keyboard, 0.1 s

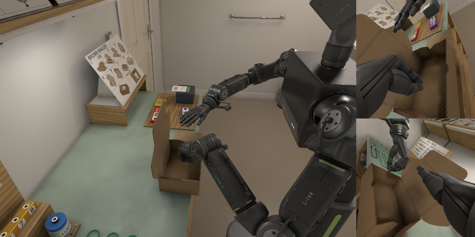R 72 600 803, -32 89 -33, -63 -46 -63, 25, tips 47 87 62, 23 121 81, 3 129 85, -15 121 82, -34 103 71. L 44 627 639, -5 99 10, 47 11 -88, 0, tips 12 -33 105, 17 -42 105, 3 -42 105, -10 -46 102, -23 -45 92. Base. Camera 1599, 0 56 83, 100 1 0

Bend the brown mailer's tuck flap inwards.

R> a2 r22 s4 e1 L> a2 f6 w9 q2 l2 thumb 1 -7 -4 index 0 4 -1 middle 0 2 -1
